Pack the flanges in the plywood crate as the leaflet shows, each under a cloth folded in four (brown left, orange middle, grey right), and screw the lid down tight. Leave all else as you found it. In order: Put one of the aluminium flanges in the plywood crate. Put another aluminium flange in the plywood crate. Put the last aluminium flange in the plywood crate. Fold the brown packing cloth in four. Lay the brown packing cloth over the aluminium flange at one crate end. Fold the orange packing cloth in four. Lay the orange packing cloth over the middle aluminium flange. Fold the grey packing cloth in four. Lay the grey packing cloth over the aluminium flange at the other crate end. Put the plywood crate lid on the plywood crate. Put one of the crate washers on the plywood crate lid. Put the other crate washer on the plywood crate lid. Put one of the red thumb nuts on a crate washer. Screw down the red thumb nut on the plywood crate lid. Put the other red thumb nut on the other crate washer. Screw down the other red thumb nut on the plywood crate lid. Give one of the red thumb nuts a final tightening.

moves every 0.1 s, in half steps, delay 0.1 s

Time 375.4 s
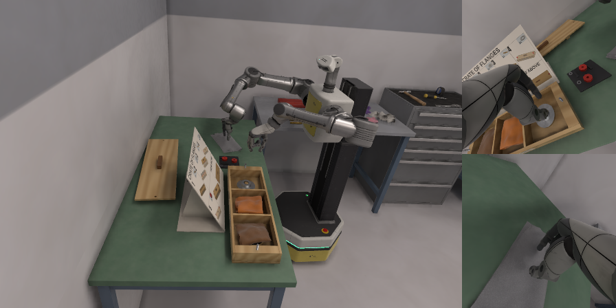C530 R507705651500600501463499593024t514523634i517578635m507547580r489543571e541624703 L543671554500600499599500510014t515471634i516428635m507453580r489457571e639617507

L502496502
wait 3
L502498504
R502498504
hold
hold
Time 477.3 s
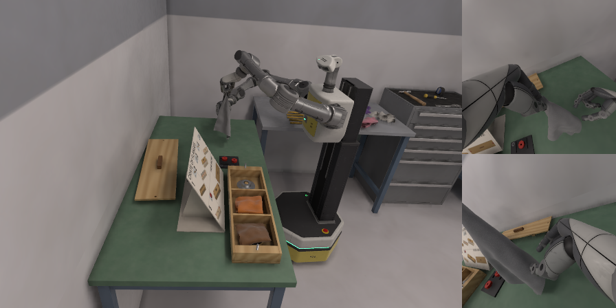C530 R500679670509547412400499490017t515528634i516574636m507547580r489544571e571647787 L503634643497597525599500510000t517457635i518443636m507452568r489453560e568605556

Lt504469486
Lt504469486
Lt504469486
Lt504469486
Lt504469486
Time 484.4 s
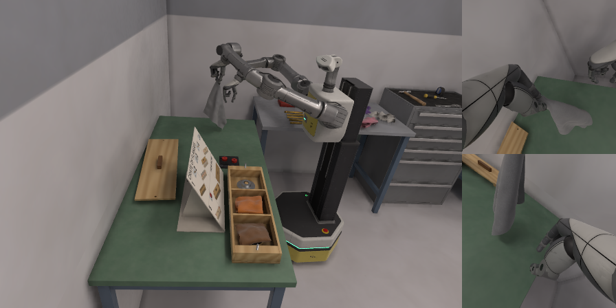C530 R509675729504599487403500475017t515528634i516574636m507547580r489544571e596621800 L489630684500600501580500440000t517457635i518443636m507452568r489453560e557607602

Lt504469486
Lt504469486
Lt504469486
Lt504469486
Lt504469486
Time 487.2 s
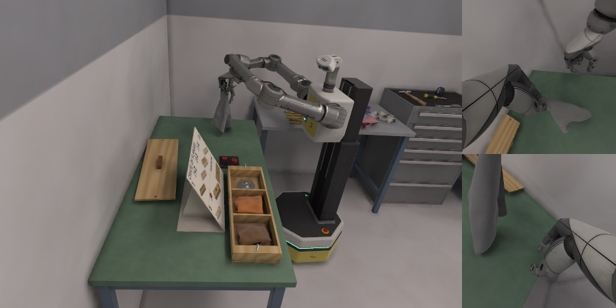C530 R504676722501600496404500474017t515528634i516574636m507547580r489544571e587620795 L503645676500600501580501440000t517457635i518443636m507452568r489453560e556613582

R500498478506498502500 L536522479498500500500t504469486
R498498478 L534522478t504469486
R498498478504498500500 L532524476t504469486
R499498480 L532524476500500498500t504469486
R501498480502498500500 L530522474t504469486
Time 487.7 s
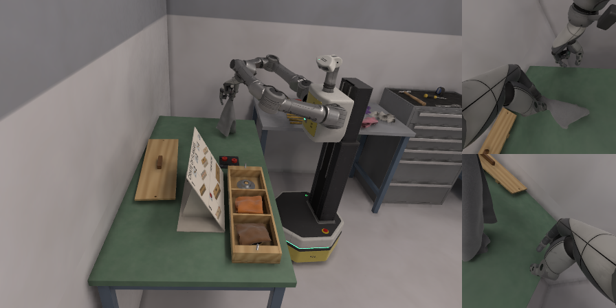C530 R503676717500600500404500472017t515528634i516574636m507547580r489544571e582621792 L512652670499600500580501440000t517457635i518443636m507452568r489453560e558616573

R501498480 L528522474t504469486
R502500478500498502500 L528524474500498500500t504469486
R502500478500496502500 L526526472t504469486
R503500480500496500500 L524524470500498498500t504469486
R503498480 L524526470500498498500t504469486
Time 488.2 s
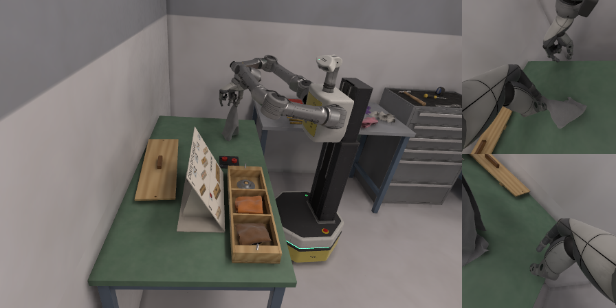C530 R503676712500600500405500470017t515528634i516574636m507547580r489544571e579621790 L518659663500600500581501441000t517457635i518443636m507452568r489453560e560619564

R504498478500498500500 L522526470t504469486
R504500478 L522526470500498500500t504469486
R503500480500498500500 L522526470t504469486
R503498480500496500500 L522526470498498500500t504469486
R504498478 L522526470t504469486
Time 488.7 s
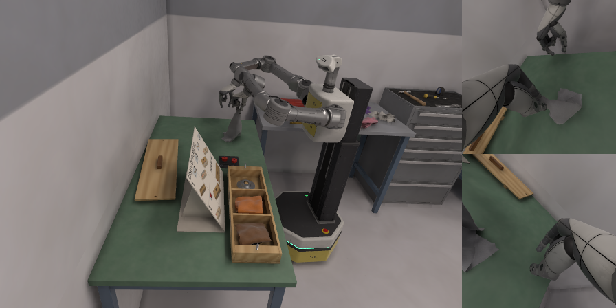C530 R503677707500600500405500467017t515528634i516574636m507547580r489544571e576622788 L524666655499600500582501443000t517457635i518443636m507452568r489453560e563622555

R502500478500498500500 L522524470500498498500t504469486
R502500478500498500500 L520524467t504469486
R504500478 L518526467500496500500t504469486
R504500478500496502500 L518524467500494500500t504469486
R503500480 L517524465500492500500t504469486
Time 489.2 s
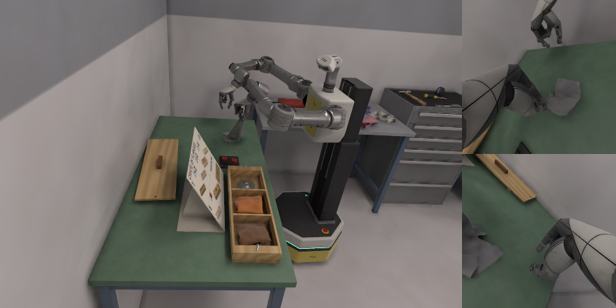C530 R503677701500600500406500465017t515528634i516574636m507547580r489544571e572622785 L529674647500600501584501445000t517457635i518443636m507452568r489453560e567625547

R503500480500498500500 L515524465500490500500t504469486
R503500480500498500500 L513524465498490500500t504469486
R501500480500498500500 L511524463498490500500t504469486
R503498480500498500500 L509524463500488498500t504469486
R504498478500496500500 L511522463500490500500t504469486
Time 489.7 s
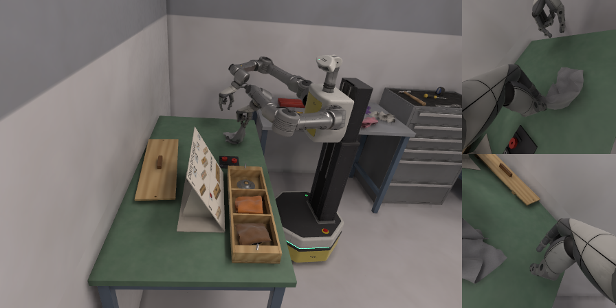C530 R503677696500600500407500463017t515528634i516574636m507547580r489544571e569623782 L531681637500600500589500454000t517457635i518443636m507452568r489453560e572628540

R504500478e485498485 L511522461500490500500t504469486
R503500480500498500500 L511524463500490500500t504469486
R501498480500498500500 L509524463500488500500t504469486
R501500480500498500500 L509524463498488500500t504469486
R503500482500498500500 L508520467498490500500t504469486
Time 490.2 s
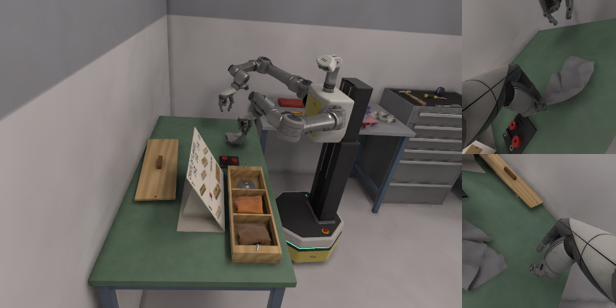C530 R503678691500600500408500461017t515528634i516574636m507547580r489544571e566622779 L533687627500600500593500463000t517457635i518443636m507452568r489453560e577630533

R503500486500498500500 L508516473500492500500t504469486
R503498490 L508512478500494500500t504469486
R503498492 L507508484t504469486
R502498494 L505504492500498500500t504469486
Lt504469486
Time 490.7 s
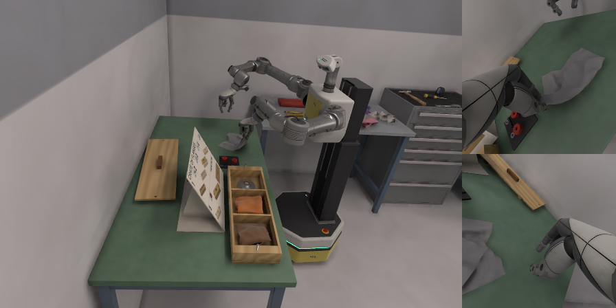C530 R503678688500600500408500460017t515528634i516574636m507547580r489544571e564623777 L534691622500600500595500467000t517457635i518443636m507452568r489453560e581632529

Lt504469486
Lt504469486
Lt504469486
Lt504469486
Lt504469486
Lt504469486
Lt504469486
R502500502 L500498500t504469486
Lt504469486
Lt504469486
L502500500t504469486
Lt504469486
R502498496500498500500 Lt504469486
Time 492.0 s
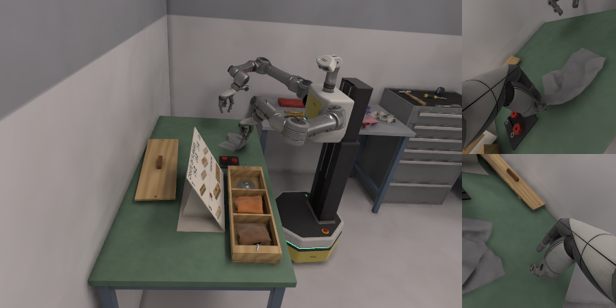C530 R503678689500600500408500460017t515528634i516574636m507547580r489544571e564623778 L534691622500600500595500468000t517457635i518443636m507452568r489453560e580632530

R503502490 Lt504469486
R503506482500496500500 Lt504469486
R504510474500494502500 Lt504469486
R503514464500492502500 Lt504469486
R503518456500492500500 Lt504469486
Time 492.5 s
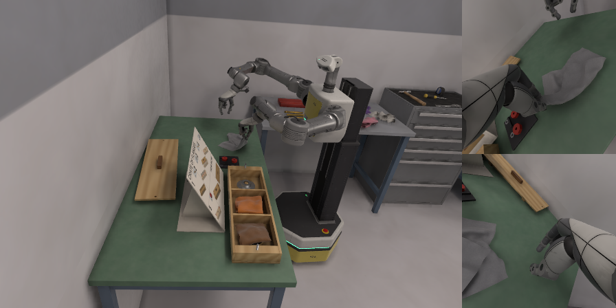C530 R503681683499600500410499456017t515528634i516574636m507547580r489544571e561624774 L534691622500600500595500468000t517457635i518443636m507452568r489453560e580632530

R504520450500490500500 Lt504469486
R506520448500490500500 L502498500t504469486
R506520448500490500500 Lt504469486
R504520450500490500500 Lt504469486
R504522450500488502500 Lt504469486
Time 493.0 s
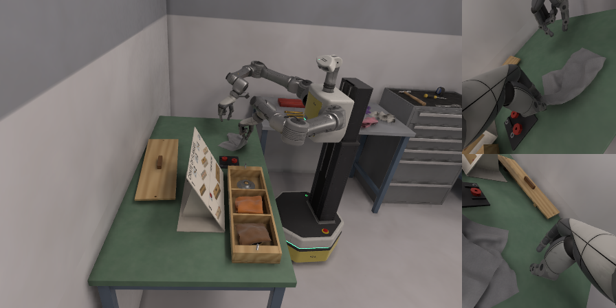C530 R504687669500600500415500448017t515528634i516574636m507547580r489544571e554628765 L534691622500600500595500468000t517457635i518443636m507452568r489453560e580632530

R504522450500488502500 Lt504469486
R504522450500490500500 Lt504469486
R506522450498490500500 Lt504469486
R505526452498488500500 Lt504469486
R505530456500488502500 Lt504469486
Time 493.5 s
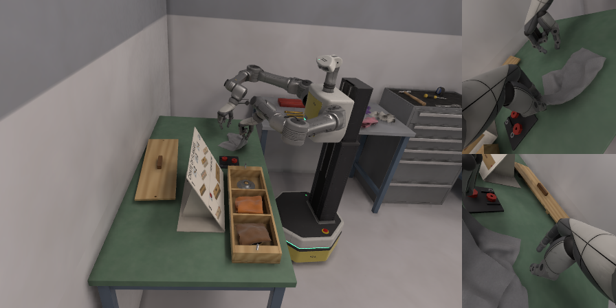C530 R504694656500600500421500439017t515528634i516574636m507547580r489544571e547633755 L534691622500600500595500468000t517457635i518443636m507452568r489453560e580632530

R505532458500488502500e483520465 Lt504469486
R505532458500488500500e483518461 Lt504469486
R505530460500490500500 Lt504469486
R505526464498490502500 Lt504469486
R504520472498492502500 Lt504469486
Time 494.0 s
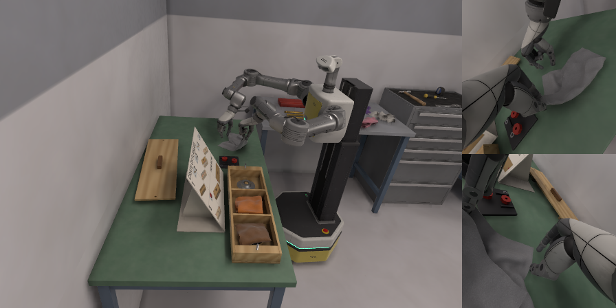C530 R505702645500600501428500431017t515528634i516574636m507547580r489544571e543638746 L534691622500600500595500468000t517457635i518443636m507452568r489453560e580632530

R503516480500494500500 Lt504469486
R503510486 Lt504469486
Lt504469486
Lt504469486
Lt504469486
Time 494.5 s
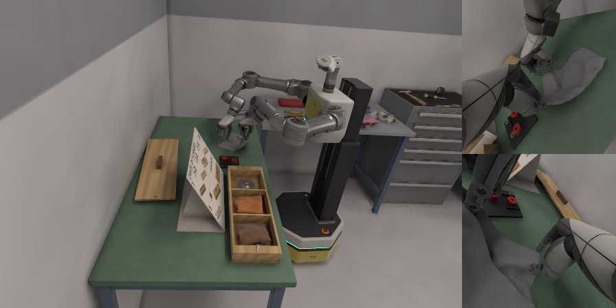C530 R505705642500600501430500429017t515528634i516574636m507547580r489544571e542640743 L534691622500600500595500468000t517457635i518443636m507452568r489453560e580632530

Lt504469486
Lt504469486
R500502500498498502500 Lt504469486
R498506498 Lt504469486
R498510498496498504500 Lt504469486
R498512498494498504500 Lt504469486
R498514498496500504500 Lt504469486
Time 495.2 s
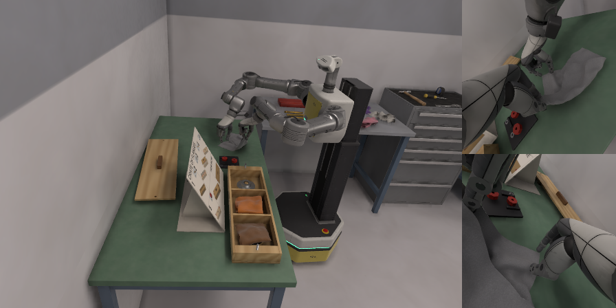C530 R504707641498600498431497428017t515528634i516574636m507547580r489544571e542642744 L534691622500600500595500468000t517457635i518443636m507452568r489453560e580632530

R500512498498500504500 Lt504469486
R502510498 Lt504469486
R502506500 Lt504469486
Lt504469486
Lt504469486
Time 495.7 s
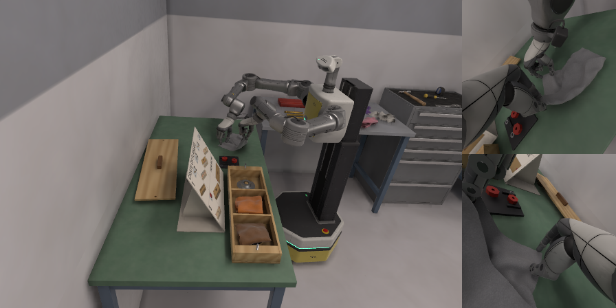C530 R504710641496600497431495428017t515528634i516574636m507547580r489544571e542644744 L534691622500600500595500468000t517457635i518443636m507452568r489453560e580632530

Lt504469486
Lt504469486
R502500500 Lt504469486
Lt504469486
R502502502 Lt504469486
R502506502 Lt504469486
R502508500 Lt504469486
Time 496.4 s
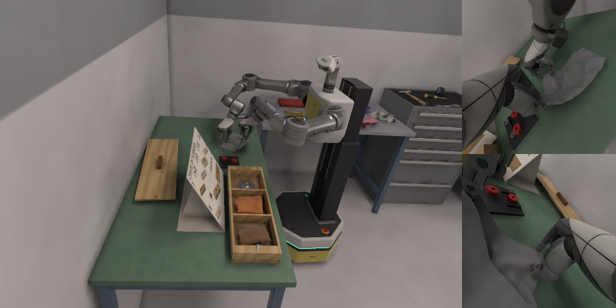C530 R504711641496600497431495428017t515528634i516574636m507547580r489544571e542645744 L534691622500600500595500468000t517457635i518443636m507452568r489453560e580632530

R502508500498500498500 Lt504469486
R502506500 Lt504469486
R502504502500500500500 Lt504469486
Lt504469486
R502502500t500500501 Lt504469486
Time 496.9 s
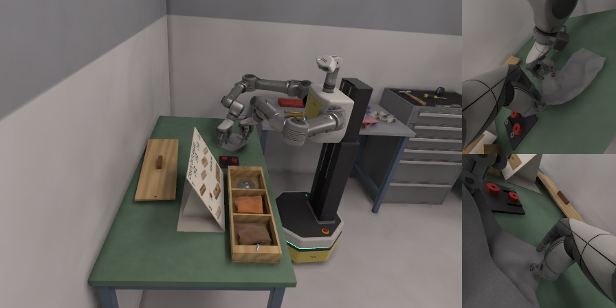C530 R504712641497600496431495428016t515528634i516574636m507547580r489544571e542646744 L534691622500600500595500468000t517457635i518443636m507452568r489453560e580632530

Lt504469486
Lt504469486
Lt504469486
Lt504469486
Lt504469486
R502506500 Lt504469486
Lt504469486
R502508502 Lt504469486
Lt504469486
Lt504469486
Rt500499500 Lt504469486
Lt504469486
Lt504469486
Rt501503500i500496500 Lt504469486
Rt501505500i500494500 Lt504469486
Ri500494500 Lt504469486
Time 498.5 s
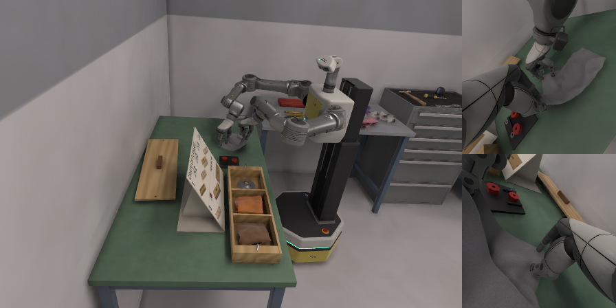C530 R504712641497600497431496428015t515528634i516572636m507547580r489544571e542646744 L534691622500600500595500468000t517457635i518443636m507452568r489453560e580632530

Rt501504500i501494500 Lt504469486
R502506500t501504500i501494500 Lt504469486
Ri501494500 Lt504469486
Rt500504500i500494500 Lt504469486
Rt500504500i500494500 Lt504469486
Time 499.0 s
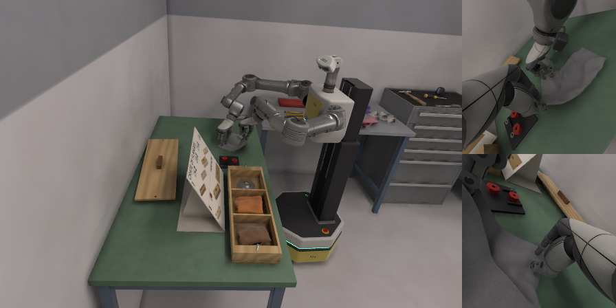C530 R504712641497600497431496428005t516534634i517563636m507547580r489544571e542646744 L534691622500600500595500468000t517457635i518443636m507452568r489453560e580632530

Rt501504500i501494499 Lt504469486
Rt501504500i501493499 Lt504469486
R502508502t501504500i501494499 Lt504469486
Rt501504500 Lt504469486
Rt501504500i501496498 Lt504469486
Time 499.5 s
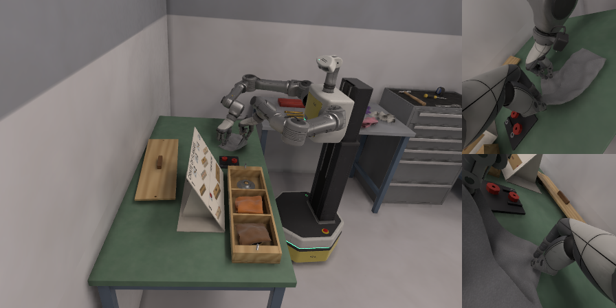C530 R504712641497600496431495428000t517539634i518555636m507547580r489544571e542646744 L534691622500600500595500468000t517457635i518443636m507452568r489453560e580632530

Rt501505500 Lt504469486
Rt500508498i501492497 Lt504469486
R502508500t502518493i503482493m500500497r500500497 Lt504469486
R502506500t503526488i505474487 Lt504469486
Rt503526488m500500496r500500497 Lt504469486
